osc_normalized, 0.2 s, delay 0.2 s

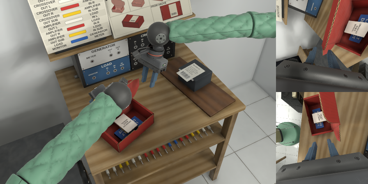R 784 -188 188, 0 32 -95, 100 2 0, 35. L 816 52 215, 67 2 -74, -74 -2 -67, 36. Base. Camera 211 362 968, 52 -45 -73, -70 -72 -6

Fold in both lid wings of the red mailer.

[0.113, 0.026, -0.061, -0.006, 0.001, 0.004, 0.24, 0.064, 0.043, -0.053, -0.161, 0.405, -0.048, 0.24, 0.000, 0.000, -0.002]
